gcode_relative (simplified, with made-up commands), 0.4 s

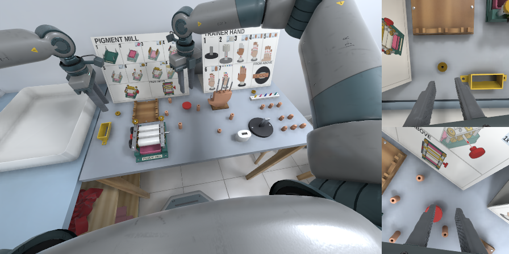R 639 -90 97, 1 0 -100, 44 -90 0, 40. L 611 297 79, 0 0 -100, -99 -11 0, 40. Camera 127 -12 500, 56 -11 -82, -19 -98 0

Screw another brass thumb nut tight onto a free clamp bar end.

T1 G91 G1 X2.7 Y-97.2 Z-6.5 A0.3 B-0.1 C32.0 S40.4
T2 G91 G1 X4.0 Y-15.8 Z-11.0 A0.1 B-0.3 C14.5 S39.8
